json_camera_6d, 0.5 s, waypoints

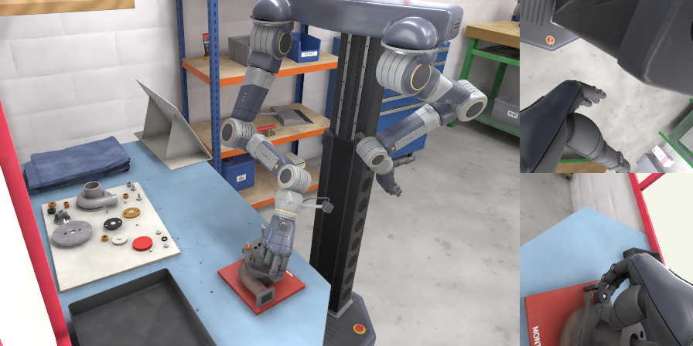R 43 248 1107, -22 83 52, -14 50 -86, 16, tips 13 31 123, 24 63 125, 6 62 124, -10 40 64, -21 39 58. L 468 -1 1380, 89 -7 45, 26 -73 -63, 96, tips 15 12 123, 21 -106 124, 4 -106 125, -13 -107 122, -28 -104 102. Base. Camera 869, 3 -86 -50
{"right": {"position": [0.043, 0.248, 1.107], "rotation": [0.966, 0.258, -0.002, -0.135, 0.499, -0.856], "gripper": 0.016, "thumb": [0.013, 0.031, 0.123], "index": [0.024, 0.063, 0.125], "middle": [0.006, 0.062, 0.124], "ring": [-0.010, 0.040, 0.064], "little": [-0.021, 0.039, 0.058]}, "left": {"position": [0.468, -0.001, 1.380], "rotation": [-0.374, -0.675, 0.636, 0.260, -0.734, -0.627], "gripper": 0.096, "thumb": [0.015, 0.012, 0.123], "index": [0.021, -0.106, 0.124], "middle": [0.004, -0.106, 0.125], "ring": [-0.013, -0.107, 0.122], "little": [-0.028, -0.104, 0.102]}, "base": [0.000, 0.000, 0.000]}

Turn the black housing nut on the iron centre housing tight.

{"right": {"position": [0.042, 0.248, 1.105], "rotation": [0.310, 0.647, -0.696, -0.946, 0.140, -0.292], "gripper": 0.001, "thumb": [0.018, 0.047, 0.119], "index": [0.023, 0.054, 0.123], "middle": [0.006, 0.057, 0.122], "ring": [-0.010, 0.040, 0.059], "little": [-0.021, 0.039, 0.053]}, "left": {"position": [0.468, -0.001, 1.379], "rotation": [-0.374, -0.675, 0.636, 0.259, -0.735, -0.627], "gripper": 0.096, "thumb": [0.015, 0.012, 0.123], "index": [0.021, -0.106, 0.124], "middle": [0.004, -0.106, 0.125], "ring": [-0.013, -0.107, 0.122], "little": [-0.028, -0.104, 0.102]}, "base": [0.000, 0.000, 0.000]}
